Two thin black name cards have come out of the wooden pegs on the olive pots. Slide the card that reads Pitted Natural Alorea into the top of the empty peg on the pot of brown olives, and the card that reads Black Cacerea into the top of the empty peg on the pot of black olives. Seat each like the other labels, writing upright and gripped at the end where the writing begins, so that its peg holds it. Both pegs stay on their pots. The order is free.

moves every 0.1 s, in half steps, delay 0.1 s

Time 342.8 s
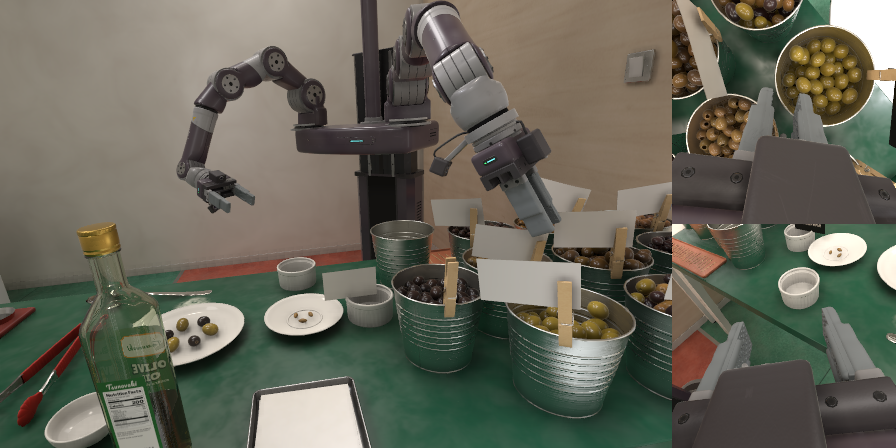C517 R434553485572534440436500423068e421475541 L569542367543587475433512427022e547465446

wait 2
L503498500
L504498498
L503500500
L502502501
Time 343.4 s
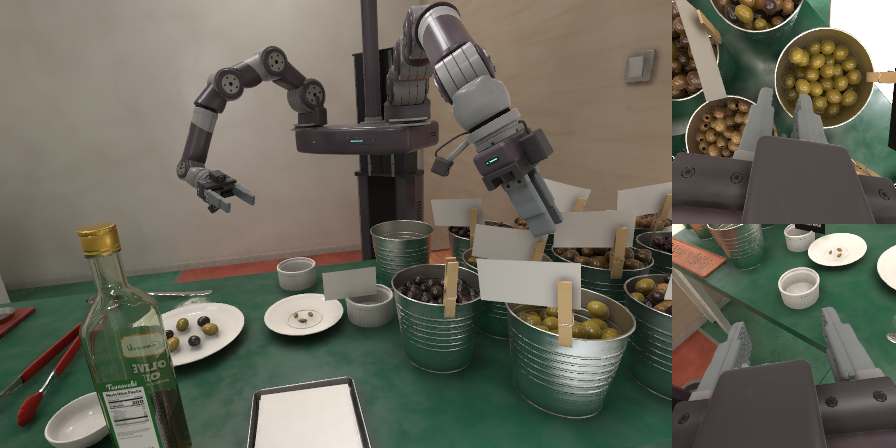C517 R434553485572534440436500423068e421475541 L570542367543587475433512427022e548466446

L500502503
L499502504
L499502504
hold
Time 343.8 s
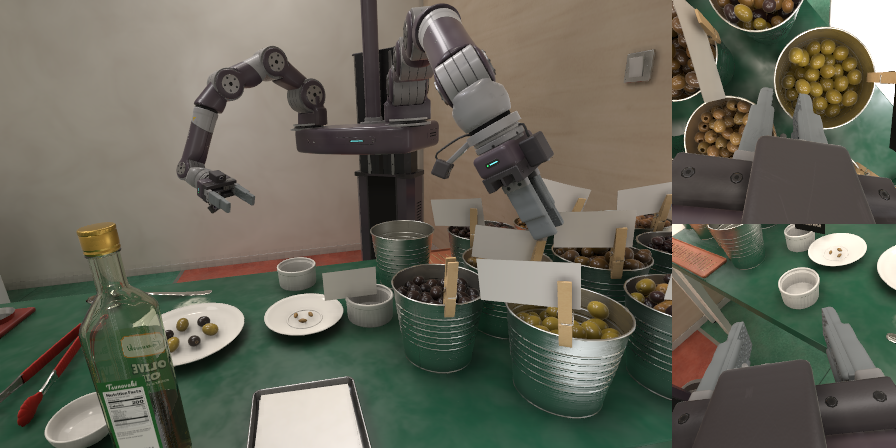C517 R434553485572534440436500423068e421475541 L570543367543587475433512427022e548467446

L499502504
hold
hold
hold
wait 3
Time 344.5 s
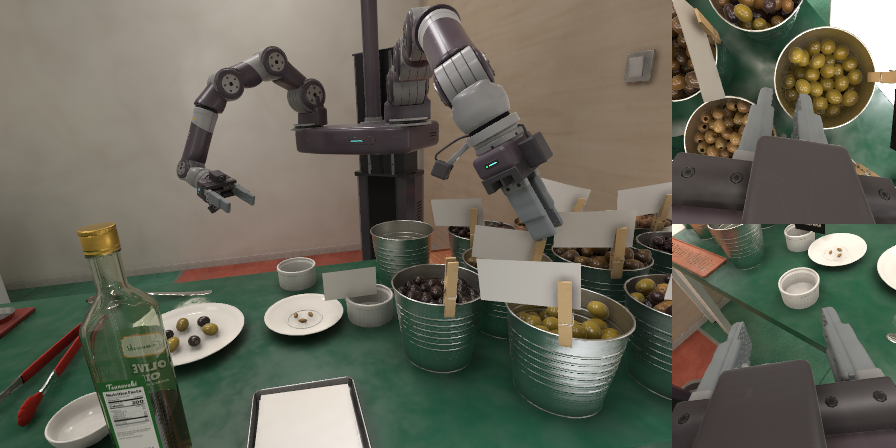C517 R434553485572534440436500423068e421475541 L570543367543587475432512427022e547467446

L500502503
hold
hold
L500500503
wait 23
L500498503
hold
hold
hold
L502496504
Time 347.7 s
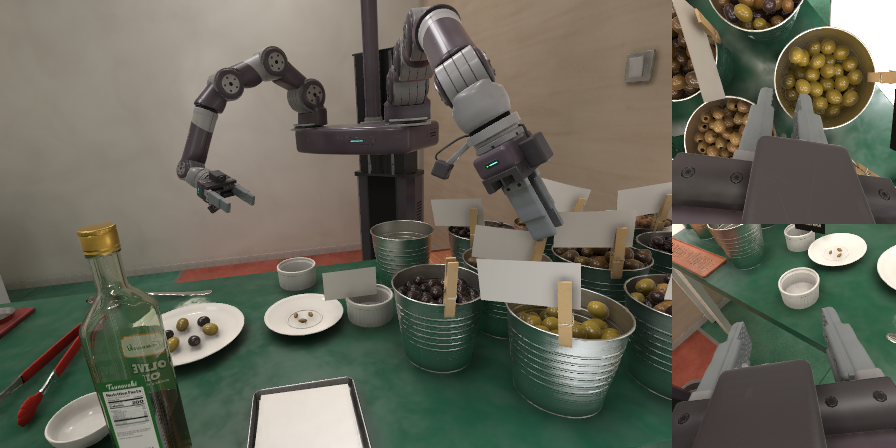C517 R434553485572534440436500423068e421475541 L570543367543587475433512427022e548467446

hold
L502496501
hold
L500496503
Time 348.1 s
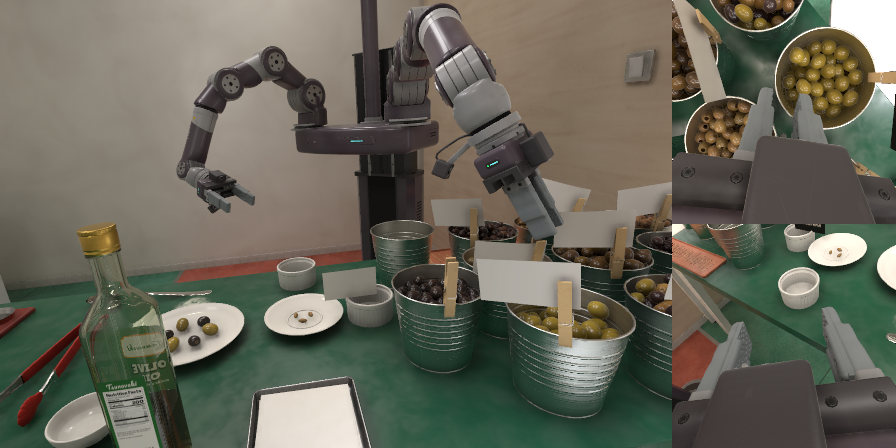C517 R434553485572534440436500423068e421475541 L570543367543587475433512427022e548467446

L500496503
L500494503
L500494503
L502492501
